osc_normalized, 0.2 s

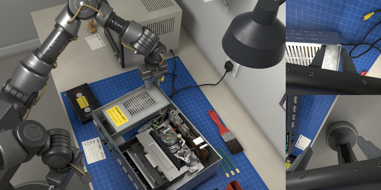R 384 58 252, 0 0 -100, 0 -100 0, 110. L 443 593 126, 1 1 -100, 69 72 1, 37. Camera 725 -225 1184, -23 56 -79, 93 37 0

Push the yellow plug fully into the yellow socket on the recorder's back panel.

[0.000, 0.000, 0.000, 0.000, 0.000, 0.000, -1.00, -0.026, 0.063, 0.092, 0.002, 0.002, -0.097, 0.44]
